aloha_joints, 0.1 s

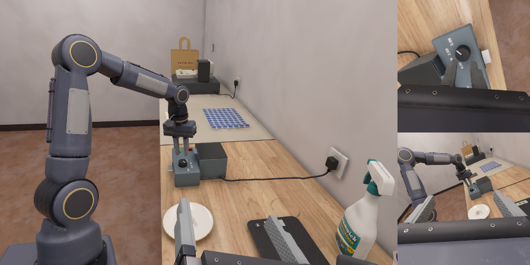R joints -1 3 -5 110 66 83 85, 372 -73 353, 2 100 -9, 95 -5 -30, 110. L joints 44 9 9 96 -14 62 33, 363 477 123, 8 -4 -100, -89 44 -9, 24. Torso joints 537. Camera 295 -269 572, 15 88 -44, 99 -16 3
[0.770, 0.151, 0.151, 1.677, -0.252, 1.076, 0.570, 0.22, -0.011, 0.055, -0.082, 1.916, 1.155, 1.444, 1.488, 1.00, 0.537]

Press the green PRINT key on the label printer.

[0.810, 0.129, 0.098, 1.690, -0.125, 0.990, 0.767, 0.12, -0.011, 0.056, -0.082, 1.915, 1.155, 1.444, 1.488, 1.00, 0.536]
